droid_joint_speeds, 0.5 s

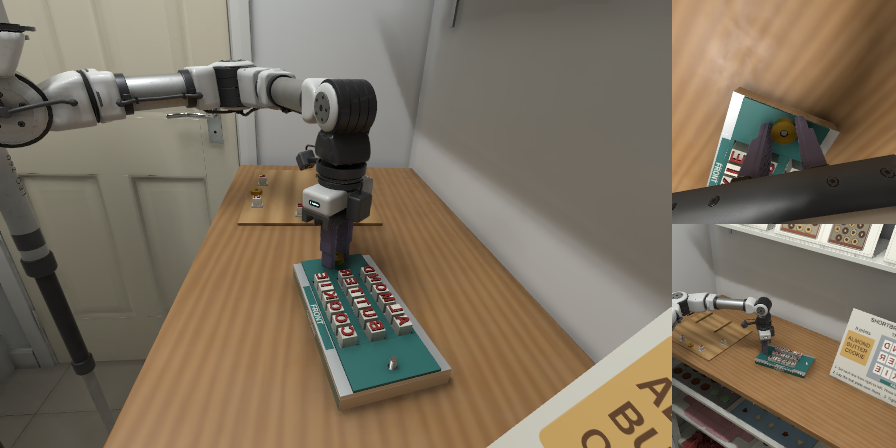R joints -27 94 88 102 86 91 158, 706 -203 41, 0 0 -100, 79 62 0, 27. Torso joints 628. Base. Camera 571 -640 329, 26 85 -45, 96 -26 5

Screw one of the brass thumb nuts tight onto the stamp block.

[0.00, 0.00, 0.00, 0.01, 0.00, 0.00, 0.14, 0.62, 0.000, 0.000, 0.000, 0.000]
